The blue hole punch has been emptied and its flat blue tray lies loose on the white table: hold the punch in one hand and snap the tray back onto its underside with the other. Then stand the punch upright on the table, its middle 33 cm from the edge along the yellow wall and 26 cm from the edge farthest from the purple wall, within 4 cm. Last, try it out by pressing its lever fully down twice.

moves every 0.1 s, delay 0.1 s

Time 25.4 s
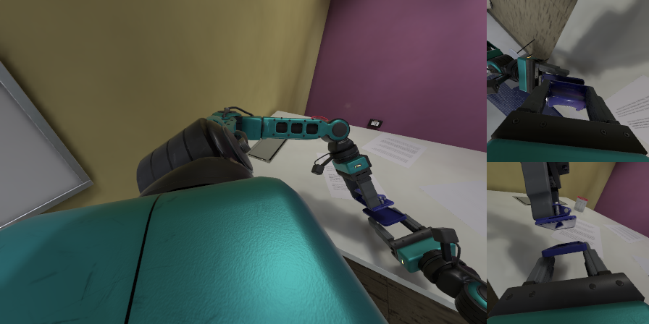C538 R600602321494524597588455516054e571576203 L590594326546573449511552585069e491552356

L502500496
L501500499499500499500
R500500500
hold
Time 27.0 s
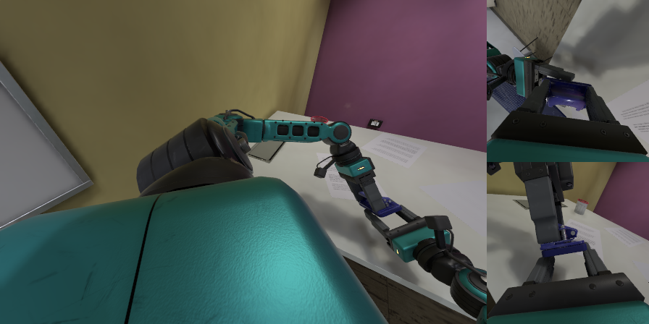C538 R597598325495524597587454516054e573573204 L591594325546572448513553584069e491553355

R493492507502499501500 L503508494501500501500
R492490508 L503509493
R491489509 L503509492
R490488509 L503509492
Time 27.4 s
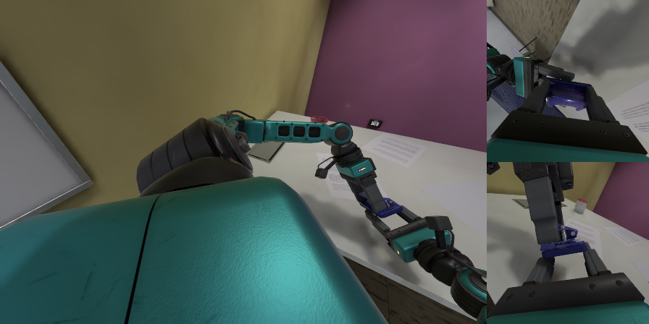C538 R598598325495524597588454516054e573573204 L591595325546572448512552584069e492554355

L502509492500501502500
hold
hold
R490490507502498500500 L500506494499501501500
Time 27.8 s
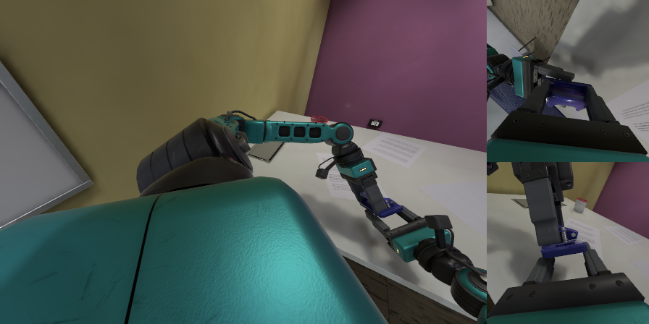C538 R598598325496525597588455516054e573573204 L592595325546572449512552585069e493554355

R491492505501499500500 L498503496
R493493503500499500500 L498501497499500500500
R496496502500499500500 L498500498
R498498501 L498499500
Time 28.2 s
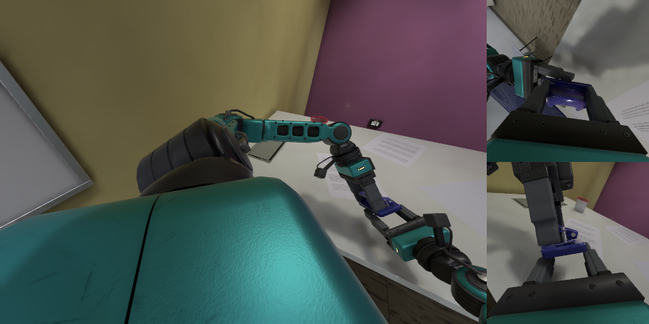C538 R597598325496526596588455516054e574572203 L591594325547572448512553584069e491553355

R499499500500500500500 L499499500
R500500499 L499499500
hold
L499499501
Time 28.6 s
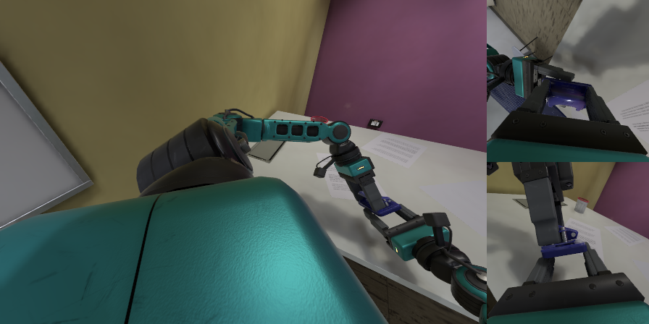C538 R596597325495526596588455516054e575572203 L590594325546572448512553584069e491553355

hold
hold
R501501499
R501501499500500500518
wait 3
